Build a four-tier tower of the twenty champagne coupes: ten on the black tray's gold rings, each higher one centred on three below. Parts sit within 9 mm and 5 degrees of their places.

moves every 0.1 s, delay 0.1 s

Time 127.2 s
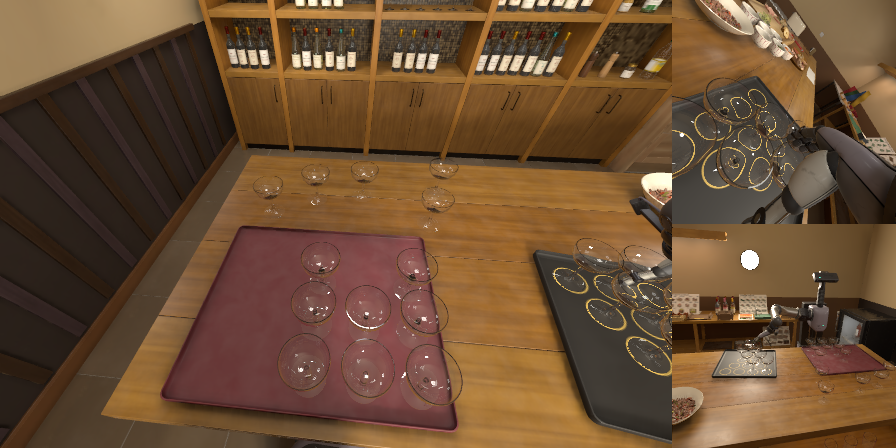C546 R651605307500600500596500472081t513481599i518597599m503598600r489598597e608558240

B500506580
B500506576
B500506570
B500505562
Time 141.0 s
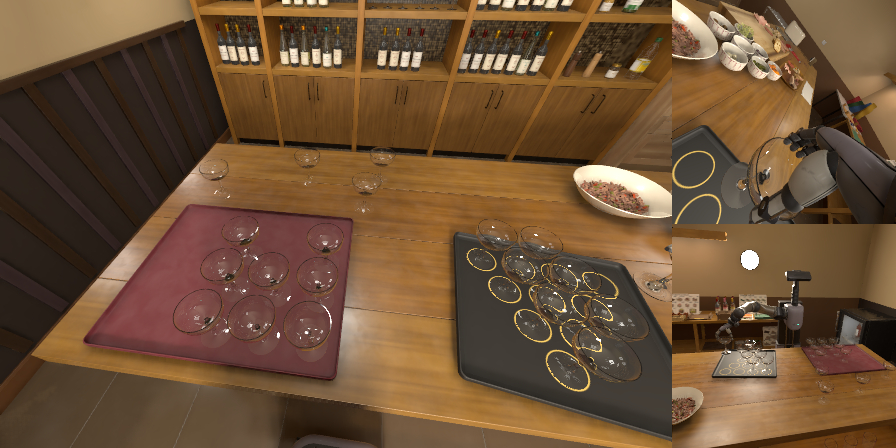C546 R662590317500600500595500470081t508493604i518588603m503589603r489587601e599550258

R484521503500524500500
R484521503500523500500
R484519503500522500500
R486517502500520500500
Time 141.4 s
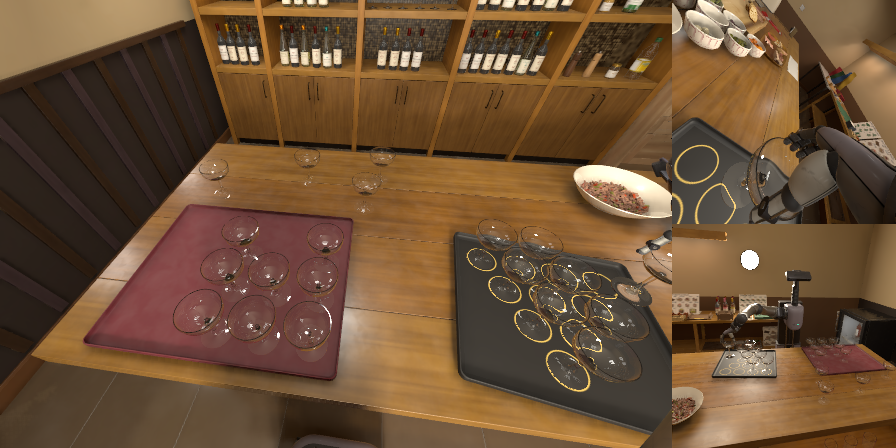C546 R656598318500600500583500444081t508493604i518588603m503589603r489587601e595555268

R489511501500514500500
hold
hold
R498499499500501500500
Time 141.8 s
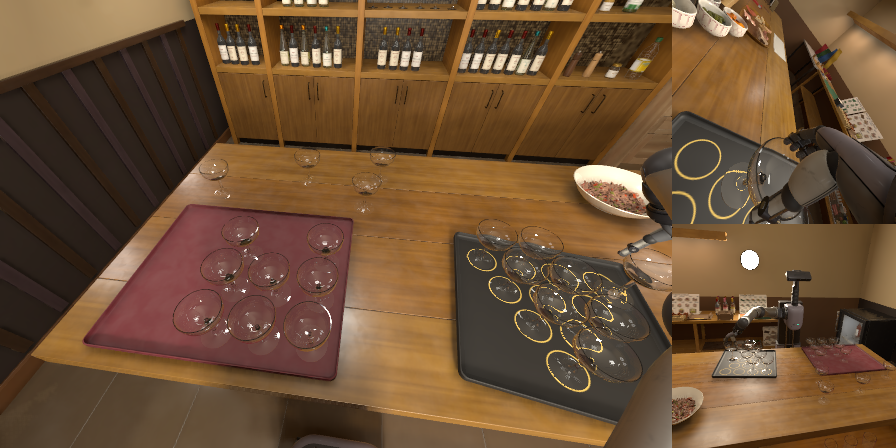C546 R654602319500600500574500432081t508493604i518588603m503589603r489587601e593558271

hold
hold
hold
hold
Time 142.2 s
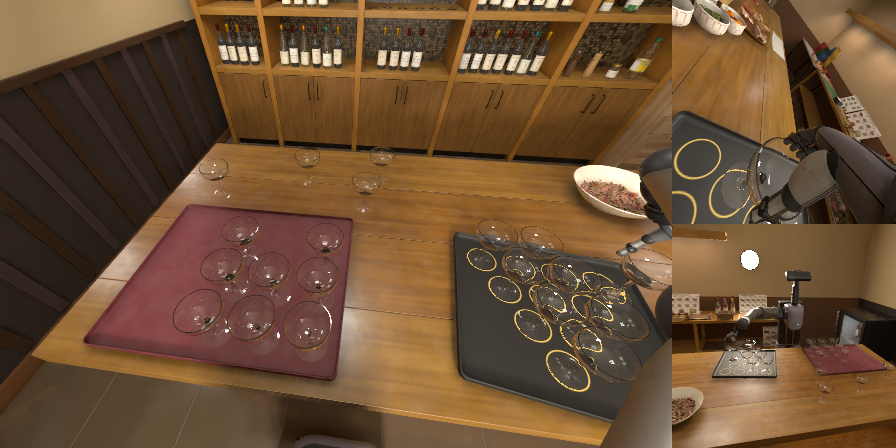C546 R654602319500600500573500431081t508493604i518588603m503589603r489587601e593558272

hold
hold
R499498498
hold
hold
R499498498
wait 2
R497506498
R496514498499500500500
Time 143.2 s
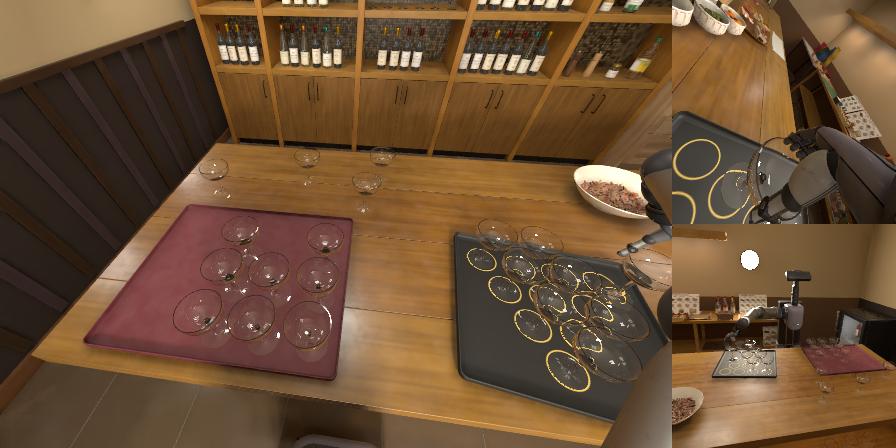C546 R654602319500600500573500432081t508493604i518588603m503589603r489587601e593558272

R495521498
R495524498
R494524498e507508495
R493523498
